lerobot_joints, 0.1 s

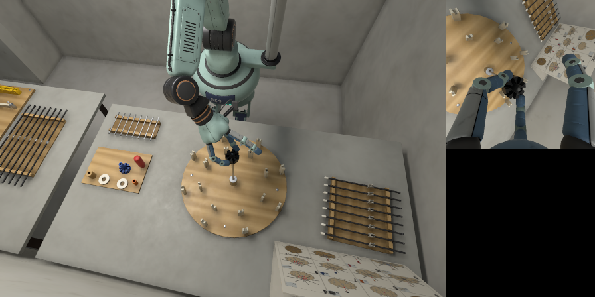R joints 0 6 112 51 50 -52, 450 150 256, 21 59 -78, 90 20 39, 81, tips 0 -24 150, 71 41 147, -34 19 146. Torso joints 203. Base. Camera 790 216 929, -46 -14 -88, -20 98 -5
{"j1.pos": -0.3, "j2.pos": 5.7, "j3.pos": 112.2, "j4.pos": 50.5, "j5.pos": 49.6, "j6.pos": -52.2, "grip.pos": 57, "thumb_x.pos": 0.0, "thumb_y.pos": -24.5, "thumb_z.pos": 150.4, "index_x.pos": 71.4, "index_y.pos": 41.4, "index_z.pos": 146.8, "middle_x.pos": -34.0, "middle_y.pos": 19.1, "middle_z.pos": 146.3, "t1.pos": 202.6, "forward.pos": 0.0, "left.pos": 0.0, "turn_left.pos": 0.0}

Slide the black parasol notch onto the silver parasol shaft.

{"j1.pos": -0.3, "j2.pos": 8.5, "j3.pos": 114.2, "j4.pos": 54.0, "j5.pos": 46.6, "j6.pos": -57.4, "grip.pos": 55, "thumb_x.pos": 0.0, "thumb_y.pos": -22.5, "thumb_z.pos": 149.9, "index_x.pos": 71.4, "index_y.pos": 41.3, "index_z.pos": 146.9, "middle_x.pos": -31.9, "middle_y.pos": 16.6, "middle_z.pos": 145.7, "t1.pos": 202.5, "forward.pos": 0.0, "left.pos": 0.0, "turn_left.pos": 0.0}
